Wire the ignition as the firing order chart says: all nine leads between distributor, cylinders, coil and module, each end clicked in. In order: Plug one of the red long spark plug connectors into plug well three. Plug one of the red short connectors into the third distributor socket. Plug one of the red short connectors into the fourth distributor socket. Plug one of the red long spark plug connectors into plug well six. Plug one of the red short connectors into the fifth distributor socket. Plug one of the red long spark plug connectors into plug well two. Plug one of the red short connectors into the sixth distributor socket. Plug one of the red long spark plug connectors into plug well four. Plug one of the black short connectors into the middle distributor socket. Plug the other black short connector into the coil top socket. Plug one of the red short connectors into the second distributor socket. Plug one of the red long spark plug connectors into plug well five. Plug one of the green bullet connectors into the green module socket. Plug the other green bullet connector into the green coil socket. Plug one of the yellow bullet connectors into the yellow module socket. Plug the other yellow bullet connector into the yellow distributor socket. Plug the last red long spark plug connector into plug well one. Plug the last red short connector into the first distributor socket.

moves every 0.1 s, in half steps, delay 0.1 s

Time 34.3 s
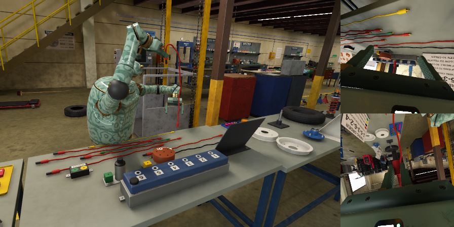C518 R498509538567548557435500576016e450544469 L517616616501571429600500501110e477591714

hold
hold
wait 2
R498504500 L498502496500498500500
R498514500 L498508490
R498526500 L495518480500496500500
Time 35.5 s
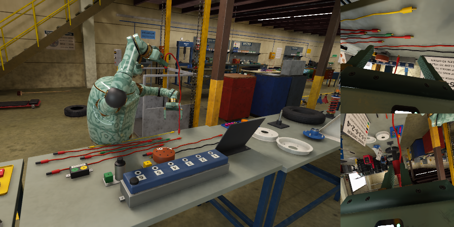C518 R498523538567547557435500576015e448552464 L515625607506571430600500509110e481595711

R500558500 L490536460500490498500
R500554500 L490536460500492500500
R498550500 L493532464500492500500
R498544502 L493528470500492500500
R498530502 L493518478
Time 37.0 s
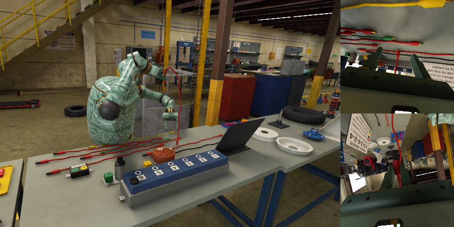C518 R498541538567548557435500576015e442564457 L514640589514570430598500519067e490608699

L531530427498500500500
L529528429
R498498500 L525522431498498498500
L521516435
L516508447
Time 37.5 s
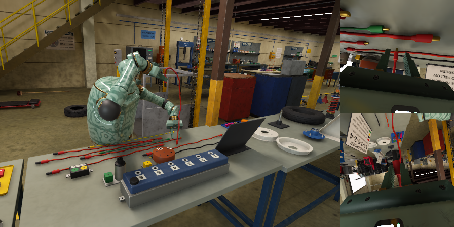C518 R498541538567548557435500576015e443564457 L522647569514570429598500519034e499616680

L510502460
L505498474
L501496484
L502498494
hold
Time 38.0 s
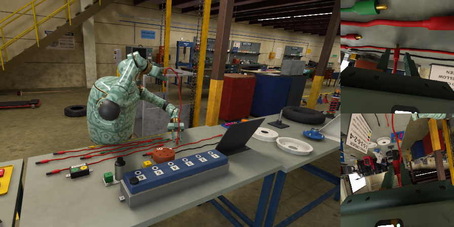C518 R498541538566548558435500576015e442565457 L524648561514569429598500519034e502618670

hold
L498498500
L498498500500500500466
hold
hold
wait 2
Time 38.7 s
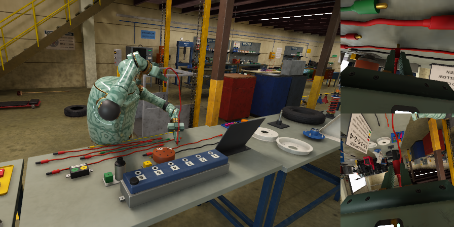C518 R498541538566548558435500576015e442565457 L524648561514569429598500519012e502618670

hold
R498500500
R498508500 L500490500
R500522500 L500476500
R506542498 L498456500
R512560494 L498438500
R521576487 L500422500
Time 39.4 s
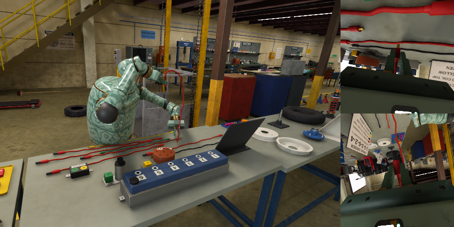C518 R499548538567547558435500576015e441568456 L524641561514569429598500519012e503615670

R533584483 L500416500
R545584482 L500414504
R551580486 L502416508500498500500
R558570500498502502500 L507422518500494500500
R565558517 L511428528500490500500
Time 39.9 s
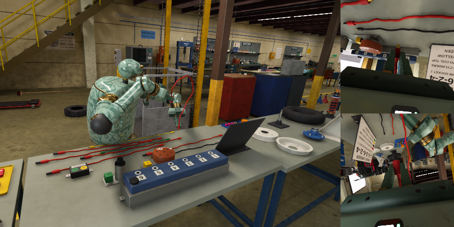C518 R510570534566547558434499575015e434579453 L525618562515569430598500521012e509602670

R572544539496500502500 L520436539500486502500
R576534553496500502500 L522444547500482502500
R578530559496502502500 L524446551500480500500
R579528561498502502500 L524448553502480500500
R578526559498500502500 L524458553502480500500
